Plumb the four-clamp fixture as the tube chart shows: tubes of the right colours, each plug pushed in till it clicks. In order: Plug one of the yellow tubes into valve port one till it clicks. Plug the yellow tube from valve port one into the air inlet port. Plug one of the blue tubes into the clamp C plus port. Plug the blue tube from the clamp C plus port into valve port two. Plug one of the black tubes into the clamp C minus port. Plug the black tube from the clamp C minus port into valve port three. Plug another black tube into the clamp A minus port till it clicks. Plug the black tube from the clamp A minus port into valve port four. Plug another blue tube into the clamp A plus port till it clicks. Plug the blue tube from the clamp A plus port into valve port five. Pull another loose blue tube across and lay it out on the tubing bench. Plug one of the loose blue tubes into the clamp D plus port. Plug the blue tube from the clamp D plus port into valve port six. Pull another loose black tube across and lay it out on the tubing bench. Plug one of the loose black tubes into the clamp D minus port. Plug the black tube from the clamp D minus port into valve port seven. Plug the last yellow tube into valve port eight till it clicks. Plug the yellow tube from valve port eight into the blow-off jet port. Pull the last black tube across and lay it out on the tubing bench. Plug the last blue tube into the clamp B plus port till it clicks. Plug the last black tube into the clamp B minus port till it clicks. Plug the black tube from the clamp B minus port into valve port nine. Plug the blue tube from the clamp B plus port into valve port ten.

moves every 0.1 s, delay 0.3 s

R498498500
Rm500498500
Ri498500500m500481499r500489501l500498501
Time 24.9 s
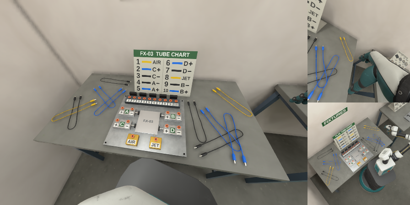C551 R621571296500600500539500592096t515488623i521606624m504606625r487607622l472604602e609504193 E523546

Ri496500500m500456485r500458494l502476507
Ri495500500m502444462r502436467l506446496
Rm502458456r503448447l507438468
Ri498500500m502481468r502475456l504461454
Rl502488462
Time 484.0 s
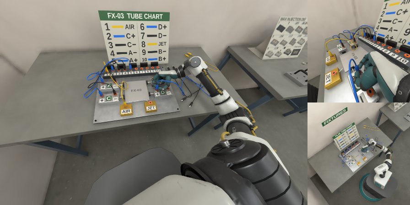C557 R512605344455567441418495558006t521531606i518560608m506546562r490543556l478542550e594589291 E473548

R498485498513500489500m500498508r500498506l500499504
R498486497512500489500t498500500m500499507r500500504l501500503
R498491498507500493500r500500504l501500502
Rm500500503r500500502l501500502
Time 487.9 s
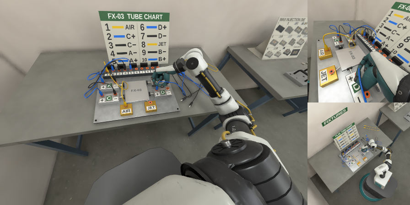C557 R511600345472589462418499558000t518537604i520549606m507545563r490541556l478542551e593589293 E473548

Rt499489503i497514501m500500505r500500502
R500495499t500495500i499505500r500500502l500500502
R503488504t500499499i500500501r500500502
R508479509501499500500t500501499i500498500r500500502l500500502
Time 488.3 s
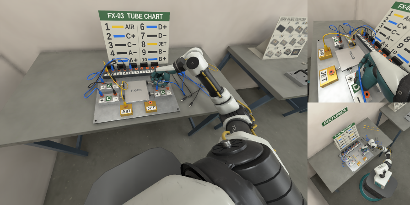C557 R511599344473588462418499558005t518532606i518561607m507544571r490540562l479540556e593588293 E473548

R515470514504496499500t500501500r500500502
R520465516506492498500
R520469513507489498500l501499501
R517477509507490498500
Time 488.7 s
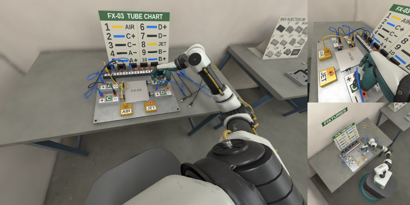C557 R514594347473589463418499557012t517528606i517566608m507544574r490540565l478540559e594583296 E473548

R510487504505494499500
hold
R500498499500499500500
hold
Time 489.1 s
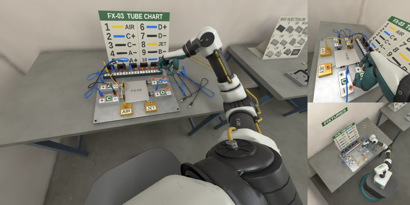C557 R522583352480593469411496545011t517529607i517565608m507544574r490540566l479539560e594578300 E473548

hold
hold
B499499502
B497495506
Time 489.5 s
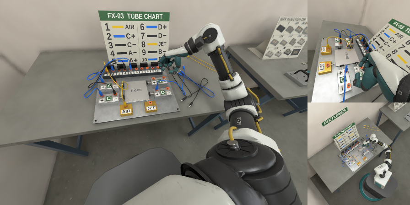C557 R522583353480593469410496544011t517529607i517565608m507544574r490540566l479539560e593578301 E473548

B493489513
B490484520
R502499498 B486478527
B483473533
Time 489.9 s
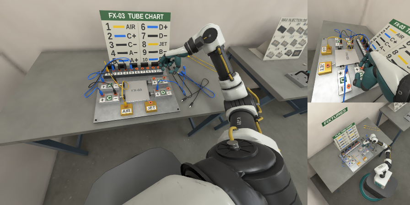C557 R523583353480593469410496544011t517529607i517565608m507544574r490540566l479539560e594578300 E473548

B481470539
B480467542
B478463546
B476461549
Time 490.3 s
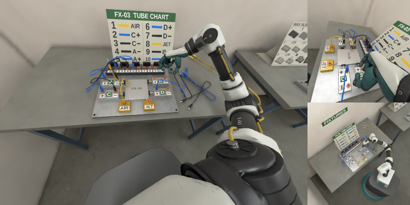C557 R523583353480593469410496544011t517529607i517565608m507544574r490540566l479539560e594577300 E473548

B475460550
B476459550
B476460549
B477462548
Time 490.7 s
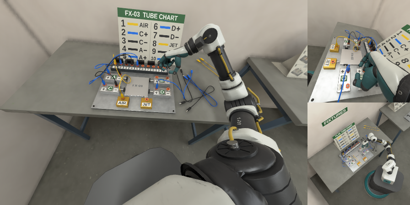C557 R522583353480593468410496544011t517529607i517565608m507544574r490540566l479539560e594578300 E473548

B478464545
B480467540
B482471536
B485476531
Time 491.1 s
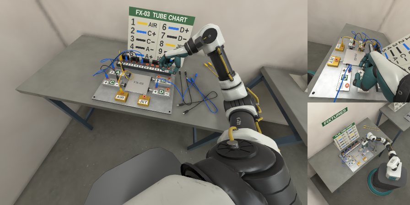C557 R522583353480593468410496544011t517529607i517565608m507544574r490540566l479539560e593578301 E473548

B488480525
B491486518
B494492511
hold
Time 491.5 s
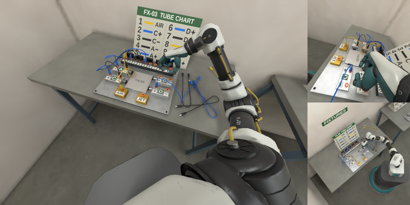C557 R522583353480593469410496544011t517529607i517565608m507544574r490540566l479539560e592578301 E473548

hold
hold
hold
hold
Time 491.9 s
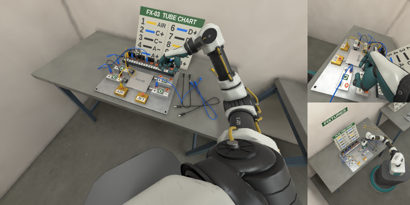C557 R522583352480593469410496544011t517529607i517565608m507544574r490540566l479539560e593578301 E473548

hold
hold
hold
R507493503503495500500
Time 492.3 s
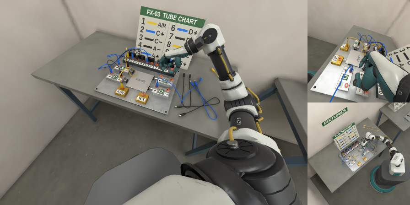C557 R522583353480593469410496544011t517529607i517565608m507544574r490540566l479539560e593578300 E473548

R518488507507490500500
R530487512512485500500
R539489515515480500500
R544492517517478501500
R546495517518478503500
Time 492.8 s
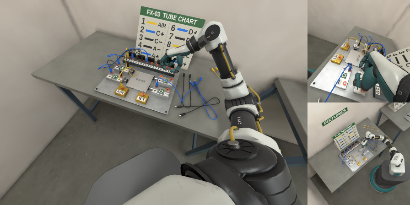C557 R527581355483595473407493535011t517529607i517565608m507544574r490540566l479539560e595574301 E473548

R546497516519478504500
R546498516520478505500
R545498515521480506500
R545498513522481507500
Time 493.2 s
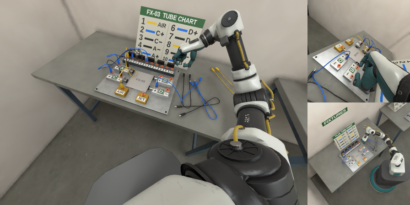C557 R545579363486599492401486503011t517529607i517565608m507544574r490540566l479539560e599566300 E473548

R543499512523481508500
R541500511524482508500
R537504509525484508500
R535507507525486507500
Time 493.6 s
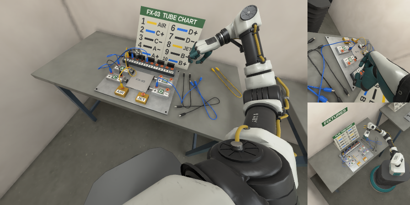C557 R564578370475596516406481471011t517529607i517565608m507544574r490540566l479539560e602561298 E473548

R531512506526487507500
R528515505526488507500
R523517503524490506500
R517517501520492504500
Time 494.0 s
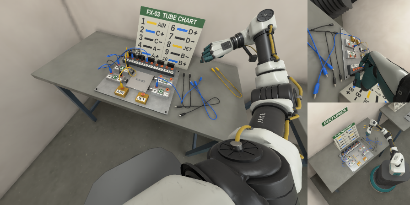C557 R577580375461584537416484448011t517529607i517565608m507544574r490540566l479539560e604558296 E473548

R509518499512496502500
R504518499506498501500
R501513498
R499506498
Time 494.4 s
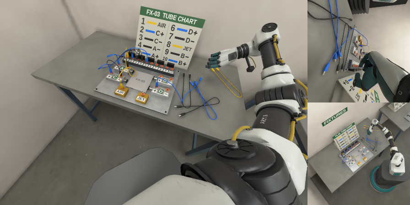C557 R587587378447563556426498432011t517529607i517565608m507544574r490540566l479539560e606557294 E473548

hold
R499499497
hold
hold
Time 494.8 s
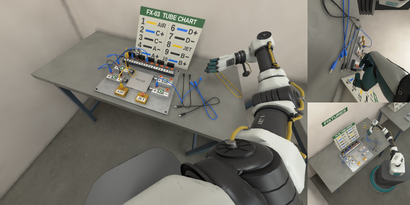C557 R588592379446561558427500431011t517529607i517565608m507544574r490540566l479539560e606559294 E473548

hold
hold
hold
R498498496
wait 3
R499488498500501500500
